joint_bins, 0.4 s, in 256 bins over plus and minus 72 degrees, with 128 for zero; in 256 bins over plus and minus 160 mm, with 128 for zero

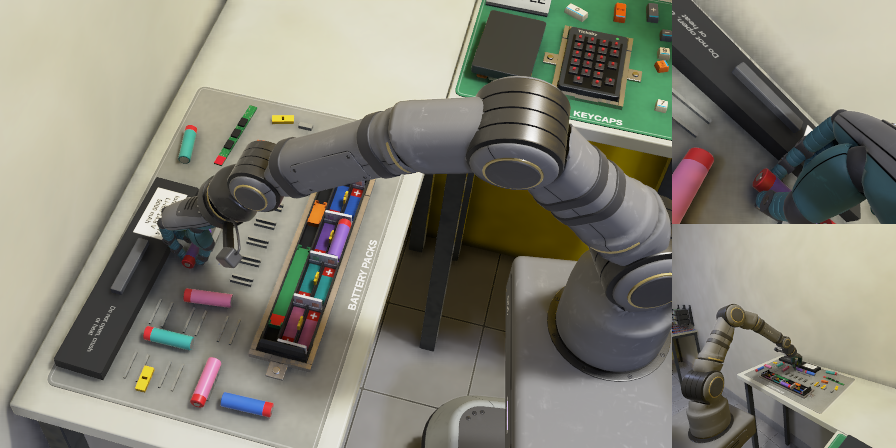R joints -14 33 -22 98 15 15 1, 591 -44 14, 0 1 -100, 96 -27 0, 5, tips 13 25 104, 13 49 105, 5 37 58. Torso joints 429. Base. Camera 339 671 1049, 5 -60 -80, -99 -11 1

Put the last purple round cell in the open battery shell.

127 122 127 128 126 135 127 0 128 128 128 128 128 128 128 128 126 128 128 128 128
